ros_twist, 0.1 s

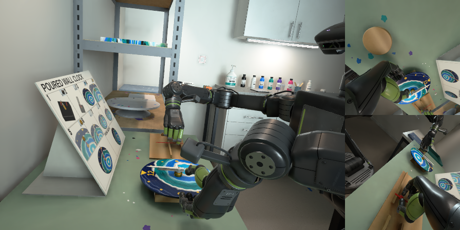R 471 -248 855, 0 0 -100, -6 100 0, 1, tips 18 34 106, 18 57 108, 7 44 68, -10 40 60, -21 40 54. L 495 168 926, 24 -94 -25, -10 -28 95, 35, tips 15 -23 124, 21 -72 125, 4 -74 126, -12 -76 122, -27 -80 110. Base. Camera 589 604 1181, -11 -97 -24, -99 9 9

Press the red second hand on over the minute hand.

right_twist: {linear: {x: 0.003, y: -0.006, z: 0.039}, angular: {x: 0.00, y: 0.00, z: 0.00}}
right_gripper: {position: 0.000}
right_thumb: {thumb_x: 0.000, thumb_y: 0.000, thumb_z: 0.000}
right_index: {index_x: 0.000, index_y: 0.000, index_z: 0.000}
right_middle: {middle_x: 0.000, middle_y: 0.000, middle_z: 0.000}
right_ring: {ring_x: 0.000, ring_y: 0.000, ring_z: 0.000}
right_little: {little_x: 0.000, little_y: 0.000, little_z: 0.000}
left_twist: {linear: {x: 0.000, y: 0.000, z: 0.000}, angular: {x: 0.00, y: 0.00, z: 0.00}}
left_gripper: {position: 0.035}
left_thumb: {thumb_x: 0.000, thumb_y: 0.000, thumb_z: 0.000}
left_index: {index_x: 0.000, index_y: 0.000, index_z: 0.000}
left_middle: {middle_x: 0.000, middle_y: 0.000, middle_z: 0.000}
left_ring: {ring_x: 0.000, ring_y: 0.000, ring_z: 0.000}
left_little: {little_x: 0.000, little_y: 0.000, little_z: 0.000}
cmd_vel: {linear: {x: 0.000, y: 0.000}, angular: {z: 0.00}}
